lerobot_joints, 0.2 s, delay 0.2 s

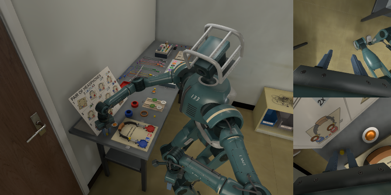R joints 74 16 -77 56 -107 88 101, 592 -124 19, 1 1 -100, -89 -46 -1, 26. L joints 75 82 -85 136 81 -84 19, 303 298 66, 1 0 -100, -59 -81 0, 57. Torso joints 344. Base. Camera 518 716 950, -17 -76 -62, -97 22 0
{"right_j1.pos": 74.5, "right_j2.pos": 16.2, "right_j3.pos": -77.5, "right_j4.pos": 55.8, "right_j5.pos": -106.5, "right_j6.pos": 87.6, "right_j7.pos": 101.0, "right_grip.pos": 24, "left_j1.pos": 74.7, "left_j2.pos": 81.5, "left_j3.pos": -84.7, "left_j4.pos": 136.4, "left_j5.pos": 80.9, "left_j6.pos": -84.4, "left_j7.pos": 19.3, "left_grip.pos": 52, "t1.pos": 344.5, "forward.pos": 0.0, "left.pos": 0.0, "turn_left.pos": 0.0}

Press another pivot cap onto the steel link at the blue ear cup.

{"right_j1.pos": 74.2, "right_j2.pos": 16.1, "right_j3.pos": -77.6, "right_j4.pos": 55.6, "right_j5.pos": -106.7, "right_j6.pos": 87.3, "right_j7.pos": 101.2, "right_grip.pos": 0, "left_j1.pos": 74.7, "left_j2.pos": 81.5, "left_j3.pos": -84.7, "left_j4.pos": 136.3, "left_j5.pos": 80.9, "left_j6.pos": -84.4, "left_j7.pos": 19.2, "left_grip.pos": 52, "t1.pos": 344.5, "forward.pos": 0.2, "left.pos": 0.1, "turn_left.pos": 0.0}
